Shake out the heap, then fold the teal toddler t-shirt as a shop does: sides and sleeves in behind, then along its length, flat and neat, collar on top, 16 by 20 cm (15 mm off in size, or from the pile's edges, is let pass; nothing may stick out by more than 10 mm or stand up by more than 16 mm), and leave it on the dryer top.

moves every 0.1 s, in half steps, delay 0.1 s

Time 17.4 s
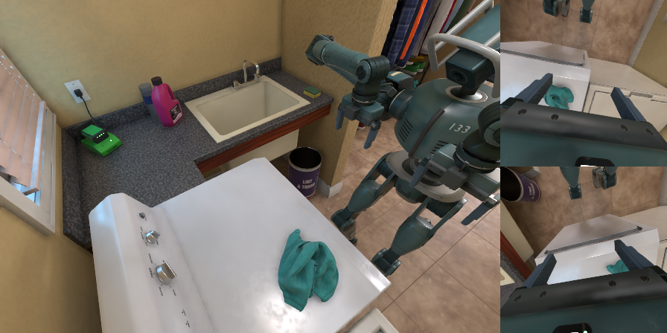C545 R578623399501600500549500413110e561580471 L602617329499600500548500412110e669574296

hold
B502498500
B508492500
B516485500
B523478500
B528472500
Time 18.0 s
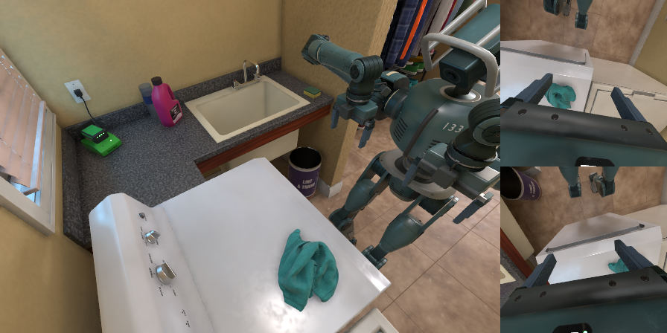C545 R570623401500600500548500413110e553580473 L595617331499600500548500412110e661574298

B532469500
B534468500
B533468500
B529471500
B524476500
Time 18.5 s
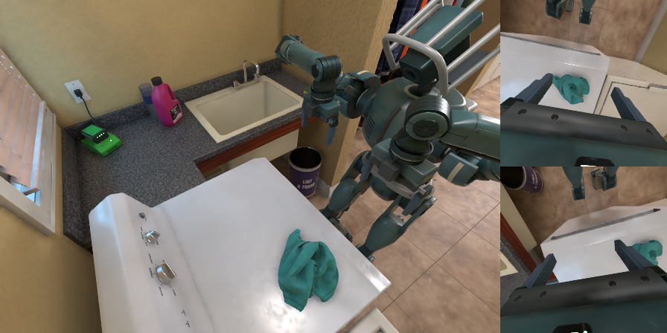C545 R546623407501600500548500413110e529580480 L571617338500600500548500412110e638574305

B518482500
B511489500
hold
hold
hold
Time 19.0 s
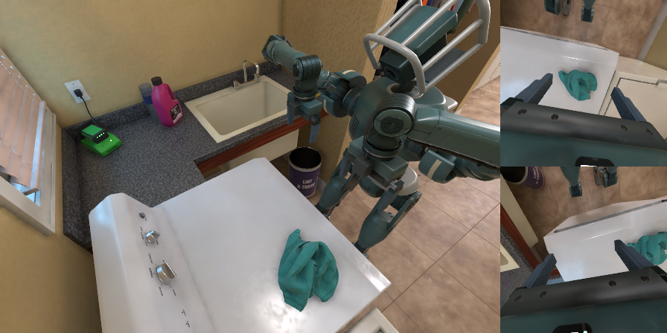C545 R539623409501600500548500413110e522580482 L564617340499600500548500412110e631574307

hold
hold
hold
hold
R498510482500496500495 L503504493499506504497
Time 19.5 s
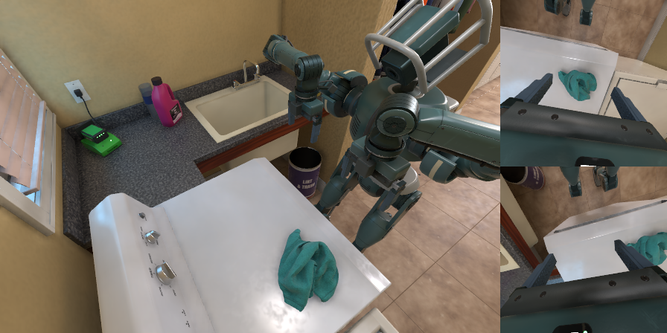C545 R539623409501600500548500413110e522580482 L564617340499600500548500412110e631574307

R494522464500492500489 L503508485498512511493
R491530451500488500500 L505510478499518515500
R491534445500486500494 L507510478500520516497
R490538439500484500500 L507510478498522517500
R489542433498484500494 L506512474496524519497
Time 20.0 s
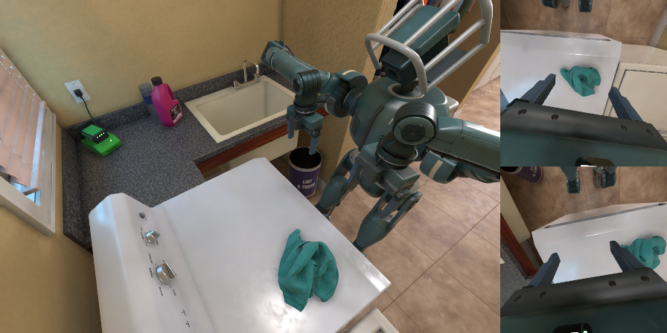C545 R537631396501600501558500419094e519582469 L565619335486599500533504406100e639580302

R488544429498482500500e495514433 L508514472497526521500
R489546425500482500495 L510514471499526521496
R488548423500482502500 L510512471499526521500
R486548423498482502495 L508514472497528523497
R487546425498482500500 L508514472497528523500
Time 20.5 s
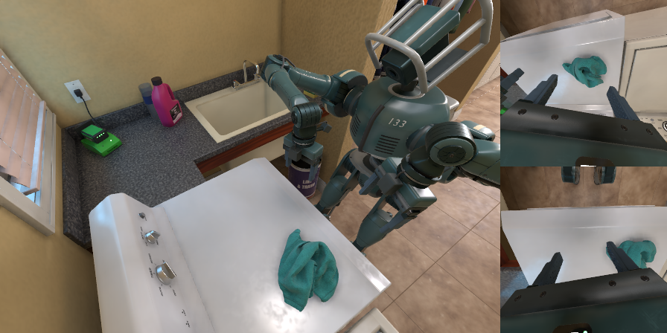C545 R533644376500600501571500429078e519588450 L568623327467594503507506400090e652593296

R489546425498482500494 L510512473497526521497
R489544427500482500500 L508510473497526521500
R489540435500484500500 L507510476498524519500
R493524461498490500500 L505508485498514511500
Le503518497
